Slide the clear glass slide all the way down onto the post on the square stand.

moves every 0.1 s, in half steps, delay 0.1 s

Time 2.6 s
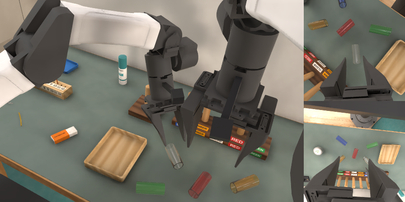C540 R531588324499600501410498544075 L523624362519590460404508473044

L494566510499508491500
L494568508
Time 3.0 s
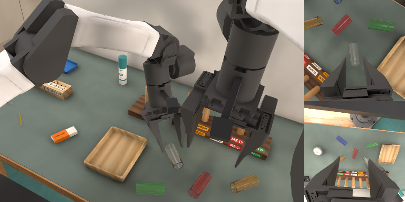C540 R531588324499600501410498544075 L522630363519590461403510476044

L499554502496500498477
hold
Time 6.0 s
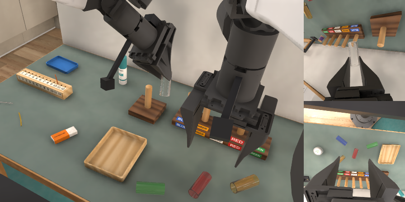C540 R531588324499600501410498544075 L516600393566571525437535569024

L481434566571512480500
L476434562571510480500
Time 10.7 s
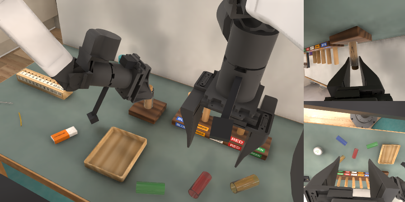C540 R531588324499600501410498544075 L508622404577543548449496586024

hold
L495528491498504504500
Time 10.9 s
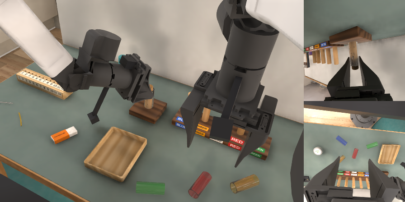C540 R531588324499600501410498544075 L508622404577543548449495586024

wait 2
L497514497499502502531
L496500498503502499500
L487486490500502500500
L471470481499504502500
L454450470498504504500
L440428462498504506500
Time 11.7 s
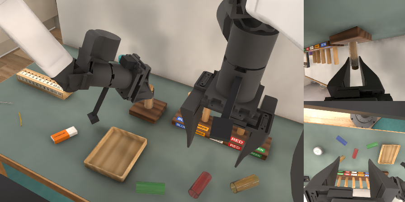C540 R531588324499600501410498544075 L508622403577543548449495586033

L435408460
L433406457
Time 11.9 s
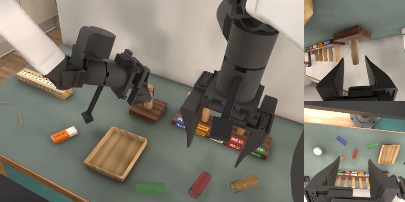C540 R531588324499600501410498544075 L504618401577543547450495586055

L437424458498502506500
L444452463495502507500
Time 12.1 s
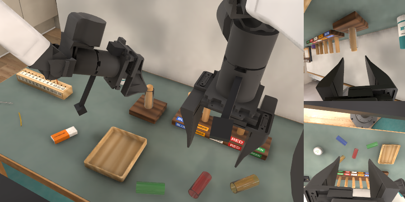C540 R531588324499600501410498544075 L502611400577541548449495586055

L455486473
L464512478
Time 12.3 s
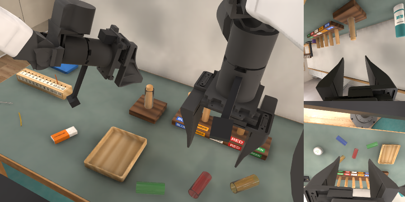C540 R531588324499600501410498544075 L498601397578538549449494586055

hold
hold
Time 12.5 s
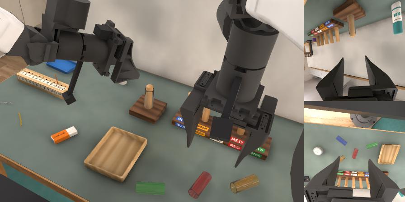C540 R531588324499600501410498544075 L497599397578538549449494586055

hold
hold
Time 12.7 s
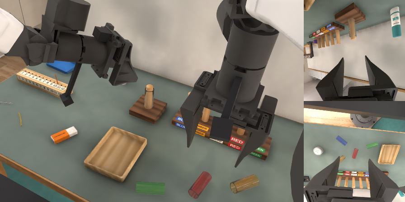C540 R531588324499600501410498544075 L496601396577541548449495586055

hold
hold
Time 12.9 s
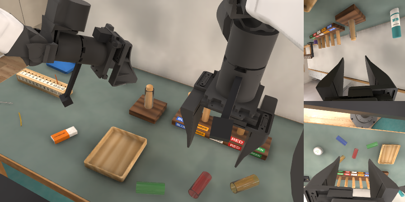C540 R531588324499600501410498544075 L496601396577542548449495586055

hold
hold
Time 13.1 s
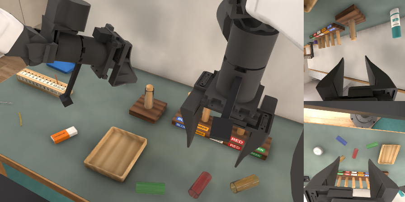C540 R531588324499600501410498544075 L496601396577542548449495586055

hold
hold
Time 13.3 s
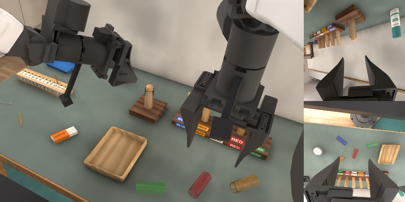C540 R531588324499600501410498544075 L496601396577542548449495586055

hold
